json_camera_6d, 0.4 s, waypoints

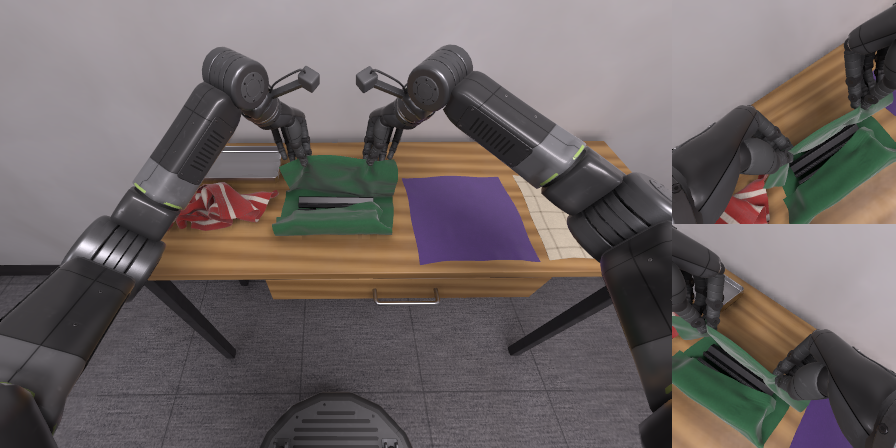R 71 -137 627, -24 74 63, -17 -67 72, 0, tips 14 44 124, 21 51 126, 3 47 126, -13 47 122, -28 48 109. L -66 -137 627, 24 74 63, -16 67 -72, 0, tips 14 -44 125, 21 -51 126, 3 -50 125, -13 -47 122, -28 -49 110. Base. Head 0 50. Camera 1378, 0 -61 -79
{"right": {"position": [0.071, -0.137, 0.627], "rotation": [-0.957, -0.066, -0.283, -0.167, -0.672, 0.721], "gripper": 0.000, "thumb": [0.014, 0.044, 0.124], "index": [0.021, 0.051, 0.126], "middle": [0.003, 0.047, 0.126], "ring": [-0.013, 0.047, 0.122], "little": [-0.028, 0.048, 0.109]}, "left": {"position": [-0.066, -0.137, 0.627], "rotation": [0.957, -0.076, -0.281, -0.159, 0.671, -0.724], "gripper": 0.000, "thumb": [0.014, -0.044, 0.125], "index": [0.021, -0.051, 0.126], "middle": [0.003, -0.050, 0.125], "ring": [-0.013, -0.047, 0.122], "little": [-0.028, -0.049, 0.110]}, "base": [0.000, 0.000, 0.000], "head": [0.000, 0.872]}

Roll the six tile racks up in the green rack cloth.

{"right": {"position": [0.072, -0.121, 0.600], "rotation": [-0.964, -0.049, -0.262, -0.120, -0.797, 0.592], "gripper": 0.000, "thumb": [0.019, 0.071, 0.110], "index": [0.020, 0.033, 0.118], "middle": [0.005, 0.039, 0.121], "ring": [-0.013, 0.048, 0.122], "little": [-0.028, 0.049, 0.109]}, "left": {"position": [-0.066, -0.121, 0.600], "rotation": [0.963, -0.061, -0.262, -0.112, 0.795, -0.596], "gripper": 0.000, "thumb": [0.019, -0.073, 0.111], "index": [0.019, -0.033, 0.118], "middle": [0.005, -0.042, 0.121], "ring": [-0.013, -0.047, 0.122], "little": [-0.028, -0.049, 0.110]}, "base": [0.000, 0.000, 0.000], "head": [0.001, 0.872]}
